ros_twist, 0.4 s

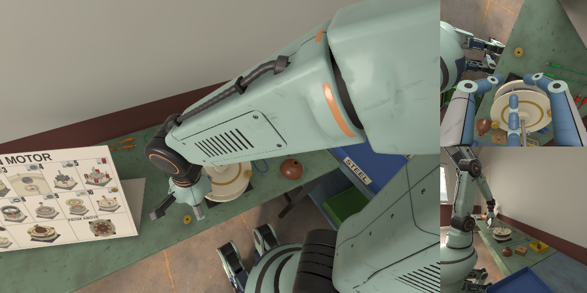R 228 167 133, 0 -1 -100, 100 -8 0, 40, tips 0 -28 147, 24 14 146, -24 14 146. Base. Head -25 55. Camera 46 179 623, 52 -24 -82, -42 -91 0

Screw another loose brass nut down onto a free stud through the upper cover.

twist: {linear: {x: -0.009, y: 0.073, z: -0.137}, angular: {x: -0.01, y: 0.00, z: 1.88}}
gripper: {position: 0.040}
thumb: {thumb_x: 0.000, thumb_y: 0.000, thumb_z: 0.000}
index: {index_x: 0.000, index_y: 0.000, index_z: 0.000}
middle: {middle_x: 0.000, middle_y: 0.000, middle_z: 0.000}
cmd_vel: {linear: {x: 0.000, y: 0.000}, angular: {z: 0.000}}
head: {pan: 0.00, tilt: 0.00}
